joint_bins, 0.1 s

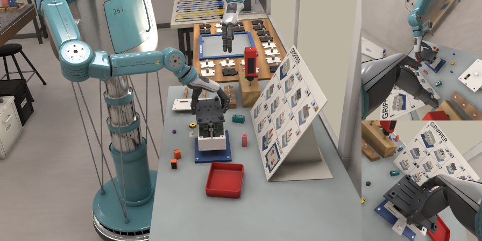R joints 55 32 -73 88 47 -49 19, 516 -98 938, 0 0 -100, 79 61 0, 84, tips 15 -4 124, 24 95 126, 6 94 125. L joints 78 50 -82 103 93 -53 -22, 462 146 1077, 0 0 -100, -34 94 0, 96, tips 15 12 123, 21 -106 124, 4 -106 125. Torso joints 434. Base. Camera 1156 -1082 1599, -53 68 -51, 82 57 -9

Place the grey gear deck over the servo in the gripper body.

125 127 129 125 124 130 131 184 128 128 128 128 128 128 128 128 128 128 128 128 128 128 128 128 255 128 128 128 128 128 128 128 128 128 128 128 128 128
